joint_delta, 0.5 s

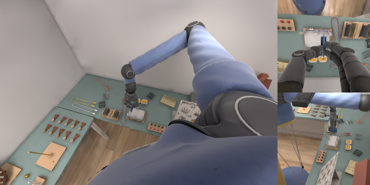R joints 87 45 -114 129 -70 -19 128, 524 -199 194, 2 2 -100, 72 69 3, 0, tips 0 -12 176, 15 10 178, -15 10 178. Torso joints 929. Base. Camera 122 -44 937, 53 -29 -79, -49 -87 0

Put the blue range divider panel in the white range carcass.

R490537487513511479470500t500511495i500492497m500492497 T499 B500500500
